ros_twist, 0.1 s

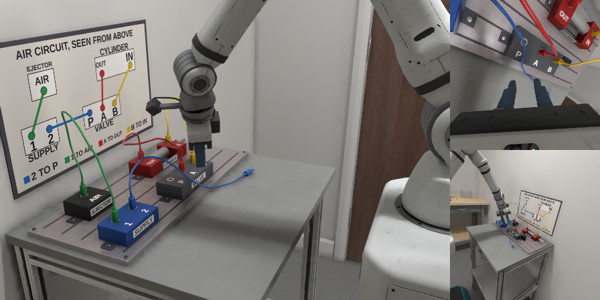R 558 -13 118, 18 -36 -92, 51 -76 40, 32. Base. Camera 110 782 495, 41 -84 -37, -90 -43 -1

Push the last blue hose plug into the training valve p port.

twist: {linear: {x: -0.030, y: -0.129, z: -0.010}, angular: {x: -0.29, y: 0.47, z: 0.43}}
gripper: {position: 0.032}
cmd_vel: {linear: {x: 0.000, y: 0.000}, angular: {z: 0.00}}
